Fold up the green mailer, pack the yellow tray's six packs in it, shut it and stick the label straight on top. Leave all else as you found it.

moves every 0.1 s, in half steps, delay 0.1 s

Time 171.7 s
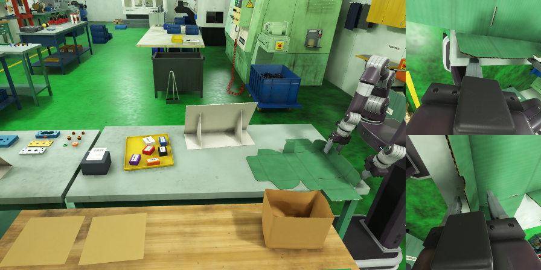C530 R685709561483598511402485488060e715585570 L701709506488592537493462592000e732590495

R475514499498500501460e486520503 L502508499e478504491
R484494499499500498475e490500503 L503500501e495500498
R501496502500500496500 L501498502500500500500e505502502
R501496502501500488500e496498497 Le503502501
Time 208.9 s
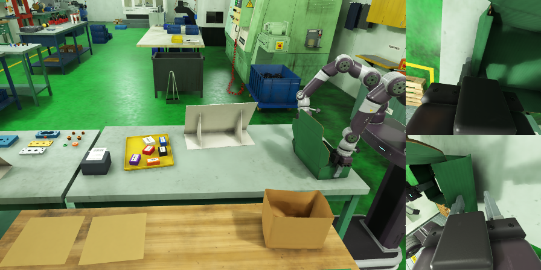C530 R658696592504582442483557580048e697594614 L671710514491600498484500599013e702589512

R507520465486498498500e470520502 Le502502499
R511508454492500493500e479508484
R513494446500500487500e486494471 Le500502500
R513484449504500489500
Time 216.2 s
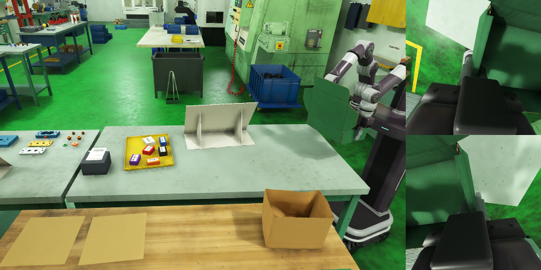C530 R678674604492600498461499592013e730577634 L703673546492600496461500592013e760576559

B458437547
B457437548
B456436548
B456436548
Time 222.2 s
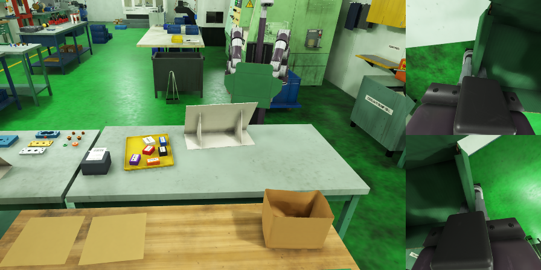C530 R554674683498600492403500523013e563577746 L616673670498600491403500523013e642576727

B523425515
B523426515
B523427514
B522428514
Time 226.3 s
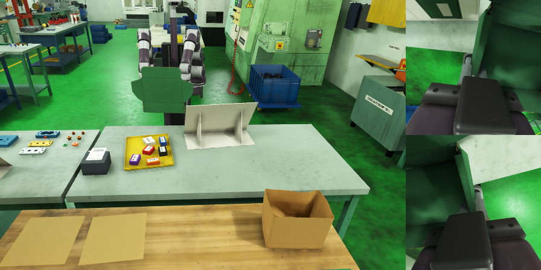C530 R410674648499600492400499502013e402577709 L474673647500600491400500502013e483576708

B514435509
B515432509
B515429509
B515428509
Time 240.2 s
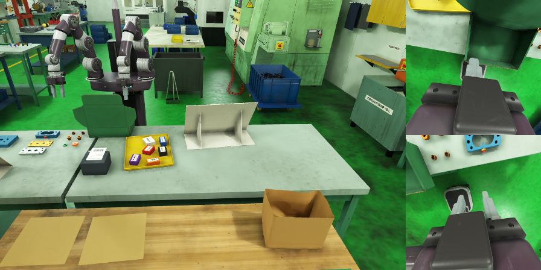C530 R268665652502599484400501493041e290557703 L382664644502597476400500495000e390558704

R405502543515500504500
R434500533512502505500 L500498504503500501500
R467498519
R488496508504500503500
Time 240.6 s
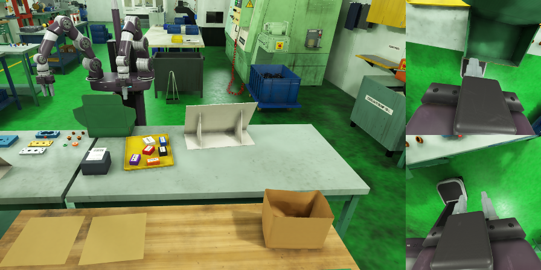C530 R250666660501600494400501494037e281559702 L381664645501598479400500494000e390558705

hold
R501498502
hold
hold
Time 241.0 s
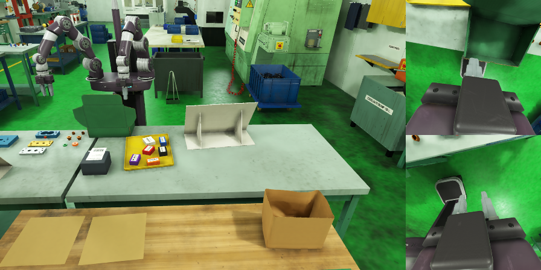C530 R250666660501600495400500494037e280560702 L381664645501598480400500494000e390558704

R503498501
R504496500
hold
hold
hold
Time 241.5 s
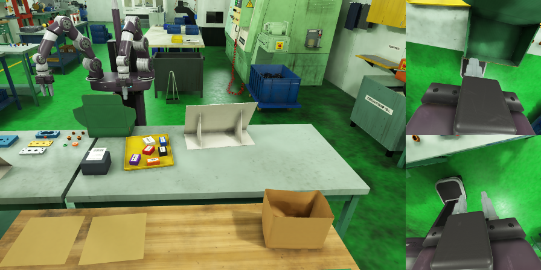C530 R250666660501600495400500494037e281559702 L381664645501598480400500494000e390558704

B503502500
B510510500
B519521501
B528531501
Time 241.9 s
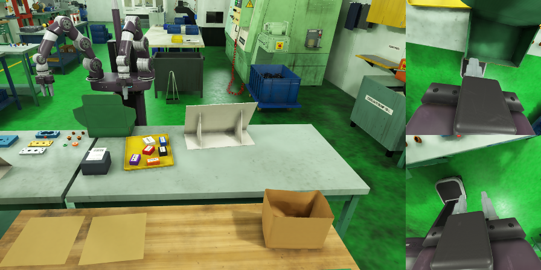C530 R252666658501600494400501494037e282559701 L382663644502598479400500494000e392558703

B536538501
B541543501
B542545502
B541544502
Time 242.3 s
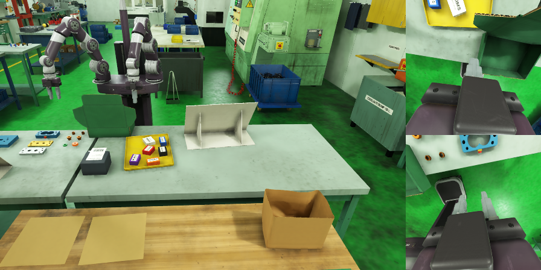C530 R271666643500600495400500493037e299559688 L402664629501598479400500494000e408558690

R498500505 B537540501
B531533501
B522524501
B512513500
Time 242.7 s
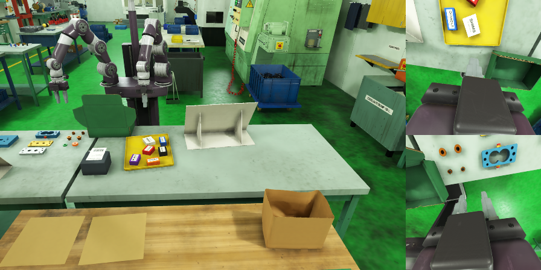C530 R288666629500600495400500493037e316559673 L419664616501598480400500494000e425558676

hold
hold
hold
hold
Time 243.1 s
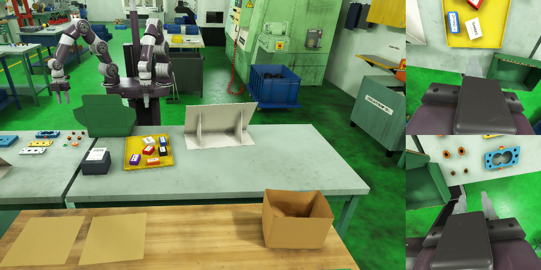C530 R289666628501600494400500493037e320559671 L420664615501598479400500494000e429558674

hold
hold
hold
hold
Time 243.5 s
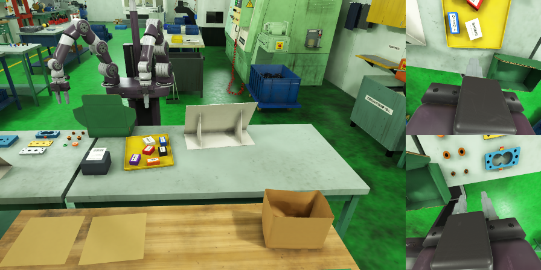C530 R290666627501600495400500493037e320560670 L420664614501598480400500494000e429558673

L506512504
L513528503500504500500
L521546501506522495500
L522554500511544490514
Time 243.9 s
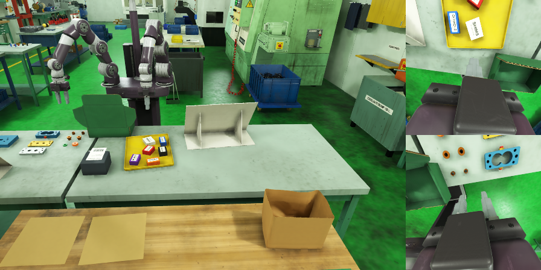C530 R289666628501600495400500493037e320560670 L422668614501598480400500496000e429559671

L525560501516566487507
L526560503520580486508
L526560503521584483500
L523560502521586483509
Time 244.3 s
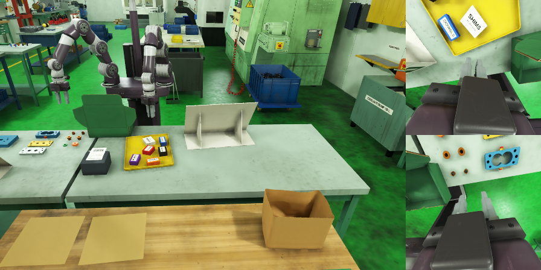C530 R289666628501600495400500493037e320559670 L427681614504600492411507545013e429566660

L523558502519586484500
L525558501519584484500
L526560503519580484500
L523558502517572485500
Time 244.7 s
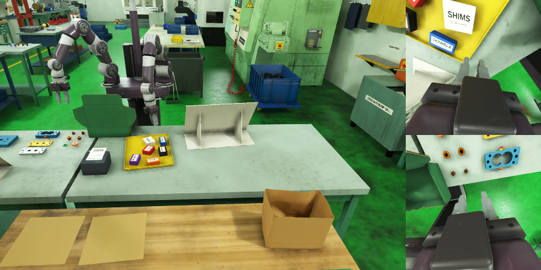C530 R289666628501600495400500493037e320559670 L432694614514599503454504589022e428576649

L519546502509544491500
L514530502503516496505
L508514503
hold
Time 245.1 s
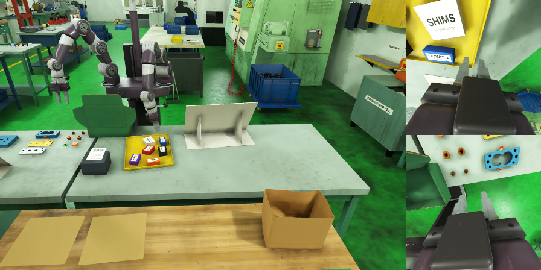C530 R289666628501600495400500493037e320559670 L435703614520598505479499598027e427584642

L501498502497500499497
L501498502
hold
hold
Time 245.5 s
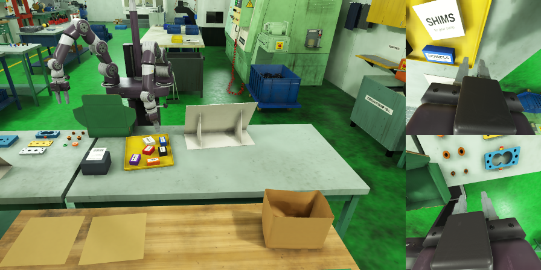C530 R289666628501600495400500493037e320559670 L435703614521598504479500598024e427585642

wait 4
L504498503
hold
hold
hold
L496522506502500499500
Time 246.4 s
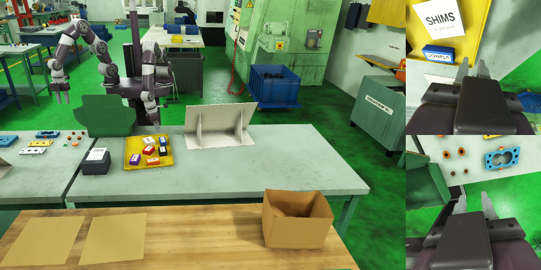C530 R289666628501600495400500493037e320559670 L435703614520598504479500598024e427584642

L494544510501500497503
L496548509
L498534505499500498495
L500516504
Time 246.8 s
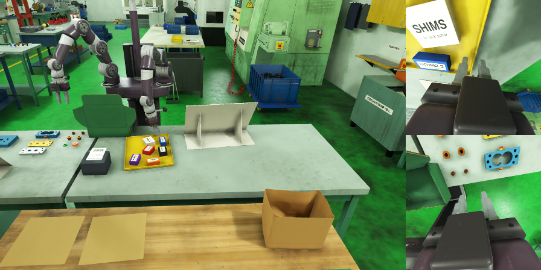C530 R289666628501600495400500493037e320559670 L434711615522597505479500598027e425590639

L502504504
hold
L501498502501500502478
hold
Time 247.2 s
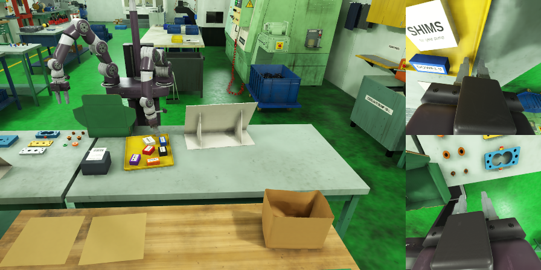C530 R289666628501600495400500493037e320559670 L434712616522597505479500598008e425592638

hold
L503498501498500501500
hold
hold
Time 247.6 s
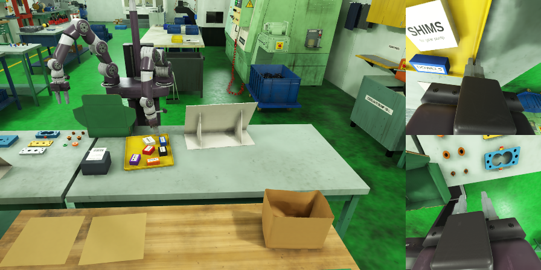C530 R289666628501600495400500493037e320559670 L434712616522597505479500598004e425592638

L501498502
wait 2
L525498496499504503500
L551498495499508503500
L564498517500508496500
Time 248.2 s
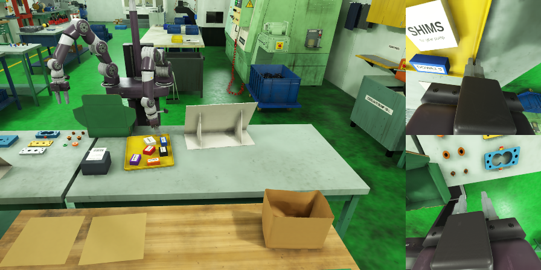C530 R289666628501600495400500493037e320559670 L437712615522598504482500598004e426592638

L564496548502506486500
L555496573503504474500
L539494583504502471500
L520494589504502480500
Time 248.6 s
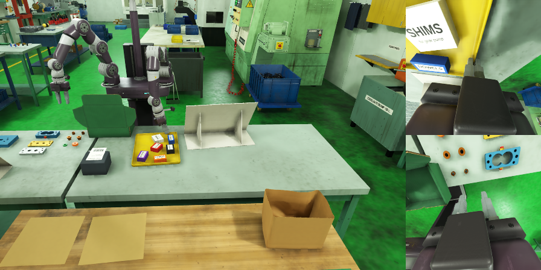C530 R290666628501600495400500493037e320559670 L449712625531595504486501599004e431591641

L506494589
L492496587
L483496582
L481496565503502496500
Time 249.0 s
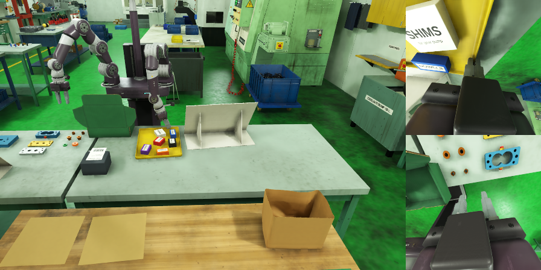C530 R289666628501600495400500493037e320559670 L448712642536593504486501599004e428590648

L482498545503502496518e471500514
L489498523e481500503
Le491500500
hold
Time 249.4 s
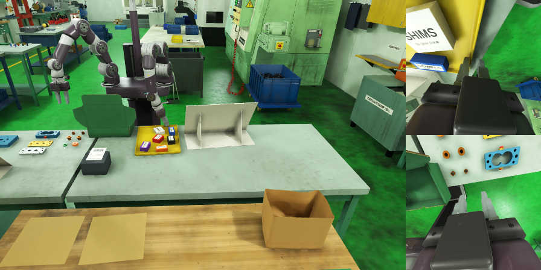C530 R289666628501600495400500493037e320559670 L445712650537593505487500599022e424589652

L503496501
L502474504
L501452502500500500505
L496448493
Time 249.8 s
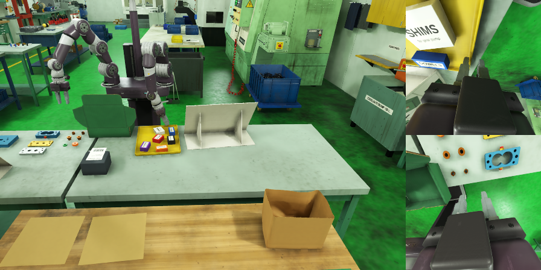C530 R289666628501600495400500493037e320560670 L445708650537593505487500599022e424587652

L493456481498498501497
L482472455497486504500
L471486429495470507500
L466494414487442515500
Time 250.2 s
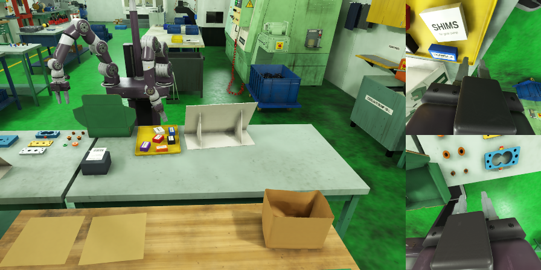C530 R289666628501600494400500493037e320560670 L442700643535593506481501598024e424579654

L464496411481416521509
L465496412478404522500
L465496412478402522513
L465496412476402523500
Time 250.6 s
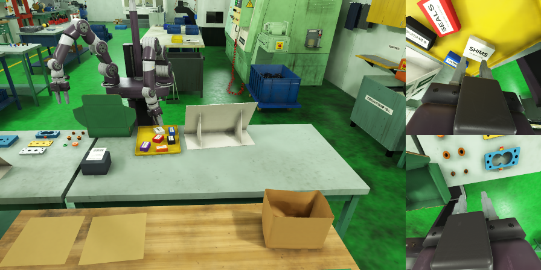C530 R289666628501600495400500493037e320559670 L435700625518598509429507570045e427579647

L467496411478406522512
L467496411484430517500
L465496412490460512511
L465496412495484507500
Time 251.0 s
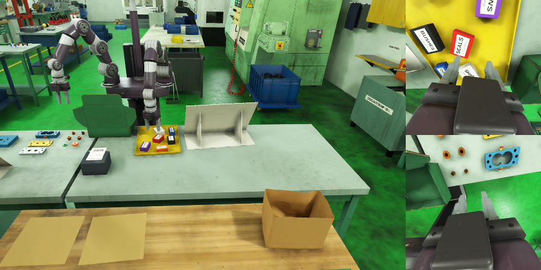C530 R289666628501600495400500493037e320559670 L428699606502600502402502519069e430583643

L465496412
L465496412
L467496416
L474496435
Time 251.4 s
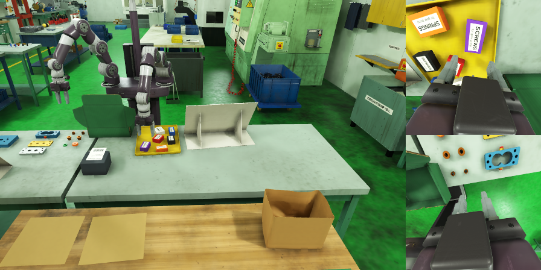C530 R289666628501600495400500493037e320559670 L421698587500600501401500515070e427591637

L482498455
L493498477
hold
hold
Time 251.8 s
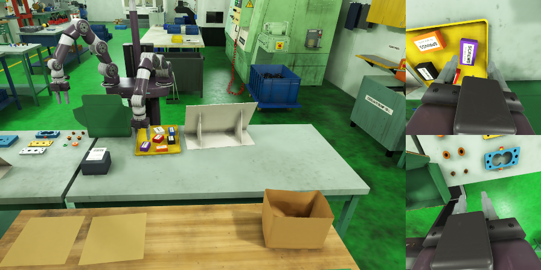C530 R289666628501600495400500493037e320559670 L418698579500600501401500515070e425599633

hold
L513520491498494501503
L523542484500490500500
L519554488500494500496
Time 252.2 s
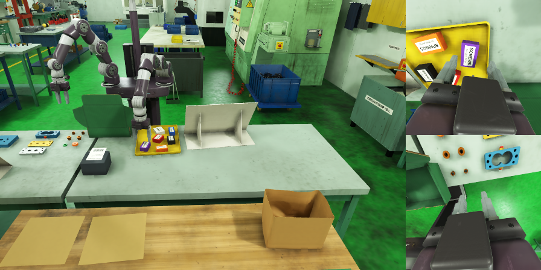C530 R289666628501600495400500493037e320559670 L419701577500600500401500512073e425600632

L507554496
L504546503
L502532504497500499472
L502516504
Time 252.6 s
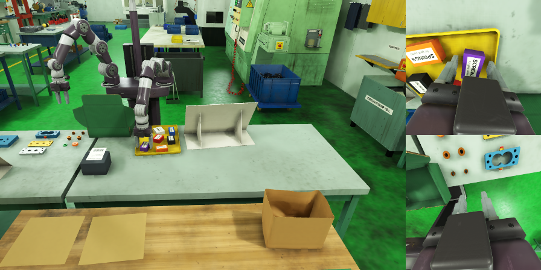C530 R289666628501600495400500493037e320559670 L421711576500600500401500511055e426609629

L502506504500500500500
hold
L502506504501498502490
L502506504500498500490
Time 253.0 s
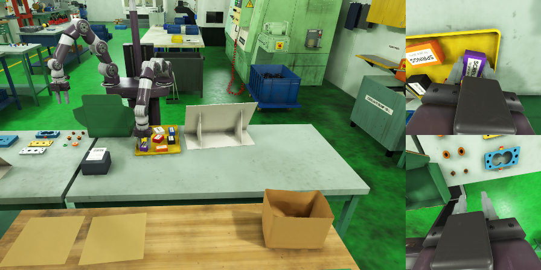C530 R289666628501600495400500493037e320559670 L421712576500600500401500511044e426610629

L502502504500500500490
L500476504
L501446511
L510424542
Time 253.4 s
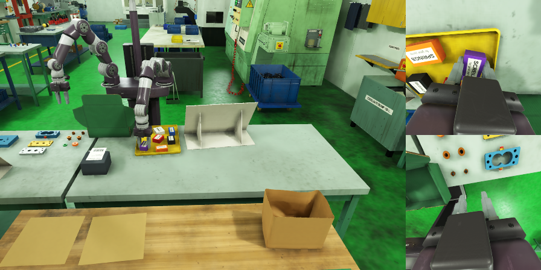C530 R289666627501600495400500493037e320560670 L421709576500600499401500511044e426609629

L518422585502502499500
L524438615502516499500
L529458629503532501500
L530470632503542501500
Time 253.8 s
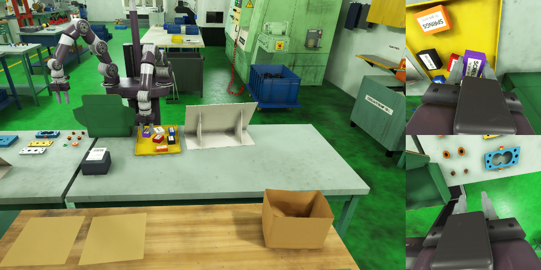C530 R289666628501600495400500493037e320559671 L424696594500600499402501519044e428589639

L529470633502546499500
L525470635504548498500
Re500502500 L513472630504548498500e504442558
L467478595502548499500
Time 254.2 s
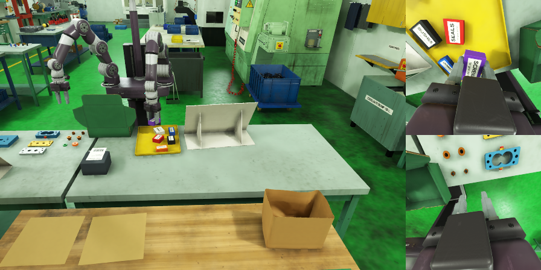C530 R289666628501600495400500493037e320559670 L428690621500600499413501550044e431573653

L416488555502548499500
L380496520503548501500
L367500497503548501500
L364500487501548502500
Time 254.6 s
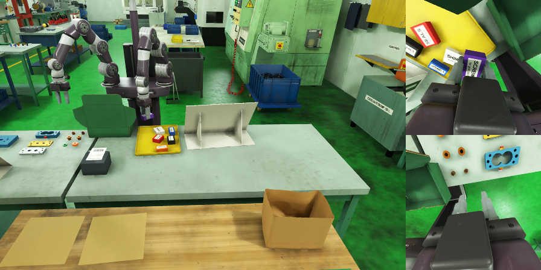C530 R289666628501600495400500493037e320560670 L410688630501600500435501576044e421568659

L364500487502548504500
L364500487500548504500
L364500487500550504500
L364500487499550503500
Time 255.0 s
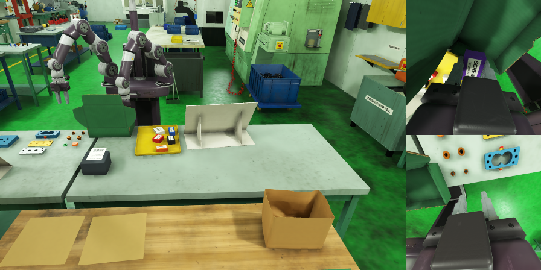C530 R289666628501600495400500493037e320560670 L382689627501600500464500593044e405574659

L362502488499546503500
L362502488499534503500
L369500487499524503500
L394500490
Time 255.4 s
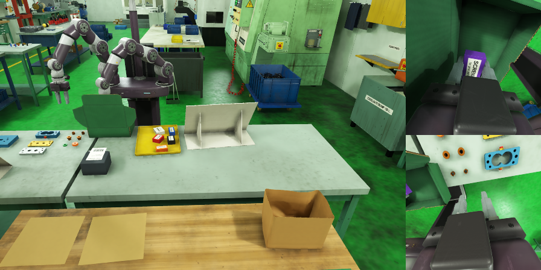C530 R289666628501600495400500493037e320560670 L354690623501600500492500600044e391584659

L426500495
L462498499
hold
L499496503501500502500
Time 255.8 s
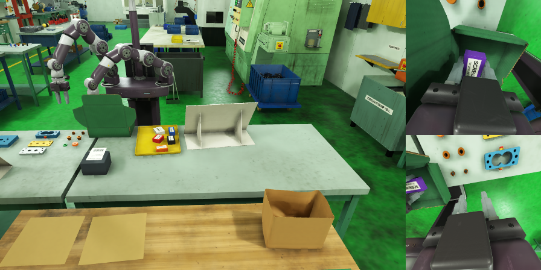C530 R289666628501600495400500493037e320560671 L340690621500600500495500600044e383593659

hold
hold
hold
L490526507500504500500
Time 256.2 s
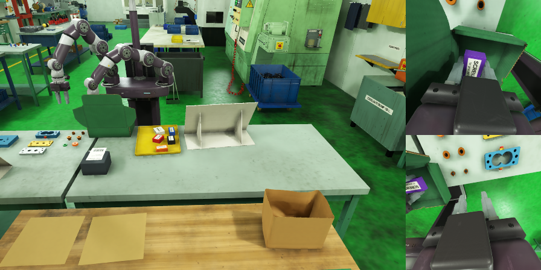C530 R289666628501600495400500493037e320560671 L340690621500600500495500600044e383593659

L480554510500508500500
L484566508
L495562503
L503556501
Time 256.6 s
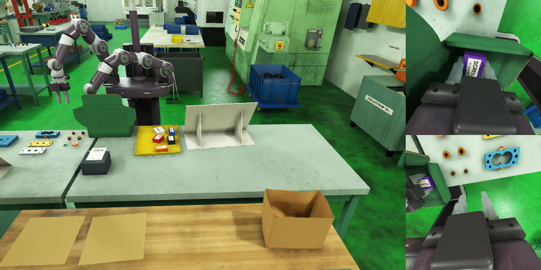C530 R289666628501600495400500493037e320560671 L337701622500600501499499600044e379600658

L504550503
L504542503
L502534504498500501514
L501518502498500501509
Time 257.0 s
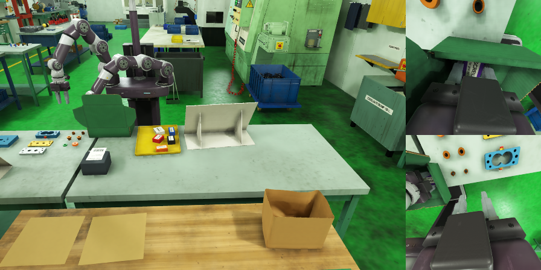C530 R289666628501600495400500493037e320560671 L337711622500600500499500600044e377608656

hold
hold
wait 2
L503494501
L503468501
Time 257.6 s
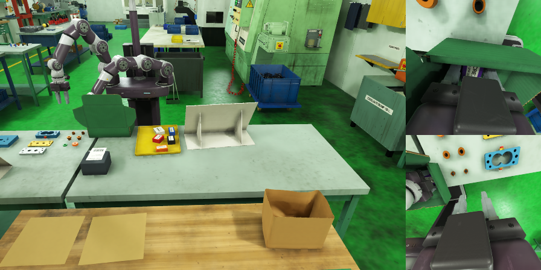C530 R289666628501600495400500493037e320560670 L337713622500600500499500600053e377609656

L504438503
L508404503
L521388505
L561410510
